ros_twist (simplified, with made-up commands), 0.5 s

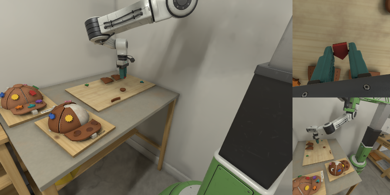R 783 -6 923, -5 -2 -100, -53 85 1, 28. Base. Camera -128 496 1304, 69 -56 -47, -59 -80 8

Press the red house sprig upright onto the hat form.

twist: {linear: {x: 0.158, y: 0.146, z: 0.044}, angular: {x: -0.05, y: 0.07, z: -0.41}}
gripper: {position: 0.000}
cmd_vel: {linear: {x: 0.000, y: 0.000}, angular: {z: 0.000}}
